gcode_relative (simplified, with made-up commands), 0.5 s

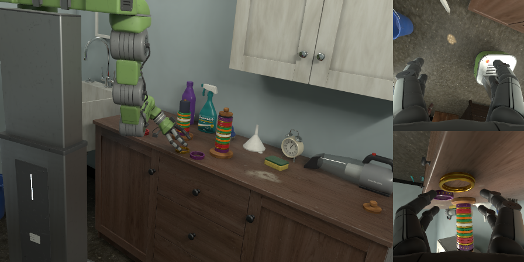R 520 -238 43, 20 -74 -64, 97 26 0, 82, tips 19 -49 147, 18 49 146, -18 49 147, -18 -49 147. L 364 478 59, 0 0 -100, 0 -100 0, 126, tips 18 74 147, 18 -74 147, -18 -74 147, -18 74 147. Base. Camera -987 -876 646, 89 34 -31, 39 -92 9

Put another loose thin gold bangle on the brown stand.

T1 G91 G1 X1.0 Y-3.4 Z-13.1 A0.0 B0.0 C0.0 S67.9
T1 M100 (thumb) 0.0 -1.1 0.0
T1 M100 (index) 0.0 -6.5 0.0
T1 M100 (middle) 0.0 -7.1 0.0
T1 M100 (ring) 0.0 6.2 0.0
